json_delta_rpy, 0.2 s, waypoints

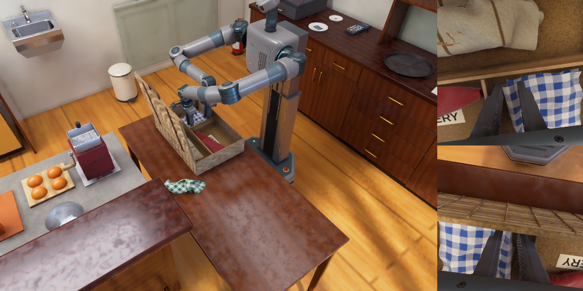R 460 -80 51, 10 0 -100, 0 100 0, 25. L 584 -78 54, -5 0 -100, 0 -100 0, 25. Base. Camera 1285 1270 1403, -39 -58 -71, -82 57 -1

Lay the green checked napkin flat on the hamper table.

{"right": {"position": {"x": 1.0, "y": -2.8, "z": 27.0}, "rotation": {"roll": 0.1, "pitch": -0.4, "yaw": 0.5}}, "left": {"position": {"x": 0.2, "y": -1.8, "z": 24.9}}, "base": {"forward": 0.0, "left": 0.2, "turn_left": 0.0}}
